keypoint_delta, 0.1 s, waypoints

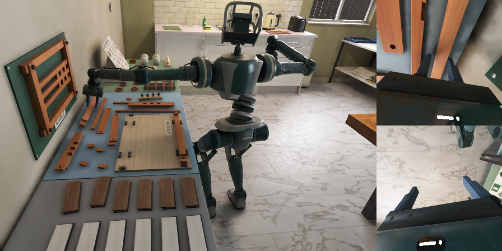R 591 526 1749, 0 100 0, -94 0 -33, 110. L -560 683 1374, -22 98 0, -97 -21 -13, 39. Base. Camera 712, 2 50 86, 100 -5 0

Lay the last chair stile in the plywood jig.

R500500500 L497504500493496499493500498 B500500500
